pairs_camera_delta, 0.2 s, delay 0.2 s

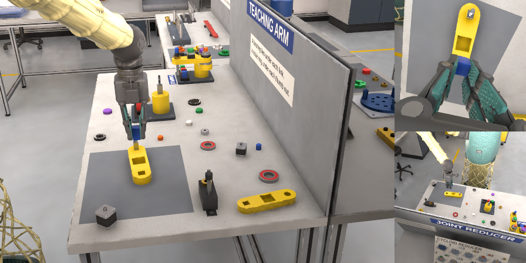R -160 -5 1128, 2 89 46, 99 -9 12, 19. Base. Camera 652, -2 -88 -47

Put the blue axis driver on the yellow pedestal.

position x=-13 y=-58 z=+111 rotation rx=+0.5 ry=+0.0 rz=-0.1 grip=-7 | base forward=+0 left=+0 turn_left=+0.0
